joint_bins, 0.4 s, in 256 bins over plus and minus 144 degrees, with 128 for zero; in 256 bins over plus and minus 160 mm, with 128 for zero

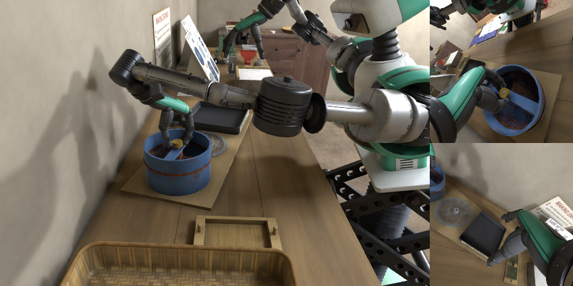R joints 129 55 -74 120 86 -98 64, 474 -151 267, 0 0 -100, 100 0 0, 96, tips 15 -12 123, 24 105 124, 6 106 125, -10 40 67, -22 39 60. L joints 114 26 -94 41 129 -112 -111, 601 202 119, 1 0 -100, 70 71 1, 24, tips 15 -26 124, 24 -65 125, 6 -65 125, -10 -40 66, -22 -39 59. Torso joints 138. Base. Camera 391 866 486, 15 -87 -48, -98 -18 2

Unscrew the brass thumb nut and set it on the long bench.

128 128 128 128 128 128 128 255 128 128 128 128 128 128 128 128 128 128 128 128 128 128 128 129 143 128 149 129 150 159 11 129 117 125 127 134 126 128 134 125 128 128 125 129 128 126 128 128 128 128
